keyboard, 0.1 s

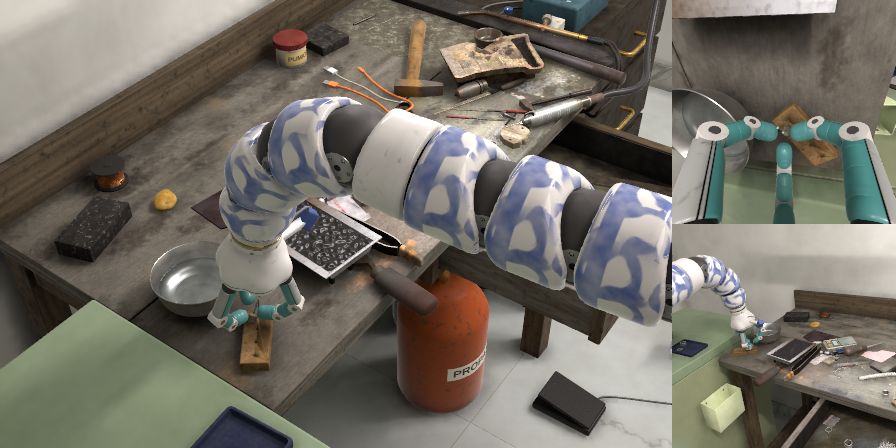R -146 807 781, -16 98 15, 28 19 -94, 17, tips 0 -16 133, 14 8 133, -14 8 133. Camera 837, -3 65 76, 100 5 0

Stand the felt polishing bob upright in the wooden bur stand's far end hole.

> f2 x1
